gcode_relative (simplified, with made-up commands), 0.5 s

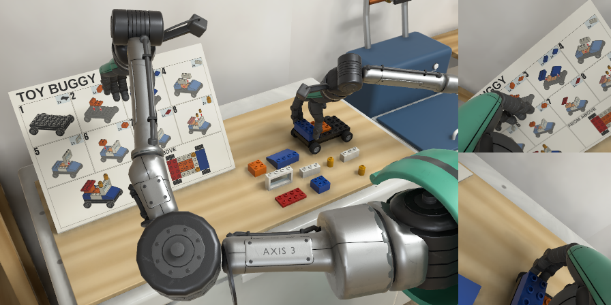R 591 -10 66, 1 1 -100, 100 -1 1, 58, tips 15 11 124, 24 84 125, 7 84 125, -10 43 56, -22 42 51. L 541 407 284, 0 0 -100, -100 0 0, 96, tips 15 12 123, 21 -106 124, 4 -106 125, -13 -107 122, -28 -104 102. Base. Camera -209 610 759, 71 -36 -61, -47 -88 -3

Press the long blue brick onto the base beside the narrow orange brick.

T1 G91 G1 X0.2 Y0.1 Z9.2 A0.0 B0.0 C0.0 S69.4
T1 M100 (thumb) -1.2 -18.8 0.1
T1 M100 (index) 1.0 12.1 0.2
T1 M100 (middle) -0.1 13.0 0.3
T1 M100 (ring) 0.1 -1.2 1.1
T1 M100 (little) -0.3 -1.0 1.0
